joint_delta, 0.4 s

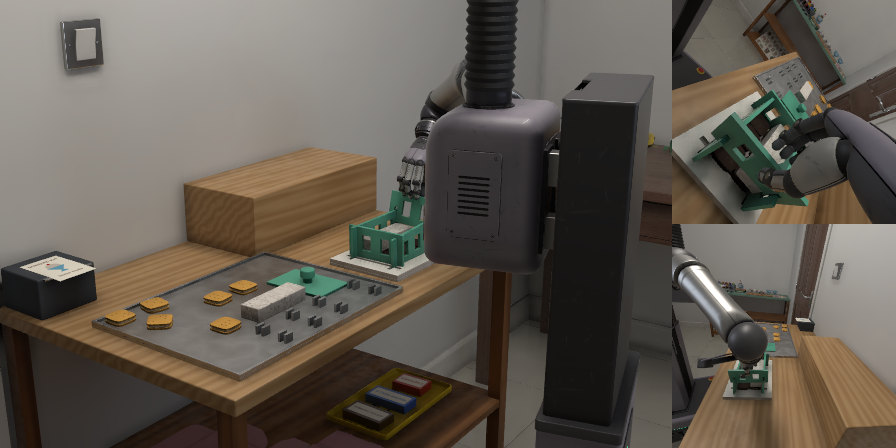R joints 131 67 -18 41 6 -98 -142, 316 -549 921, 4 9 -99, 17 98 10, 22, tips 13 22 105, 18 56 105, 4 57 105, -10 57 102. Torso joints 765. Base. Camera -227 1186 1421, 37 -88 -30, -92 -38 -1

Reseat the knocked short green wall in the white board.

R472504520492504503494500t500500500i500500500m500500500r500500500 B500500500
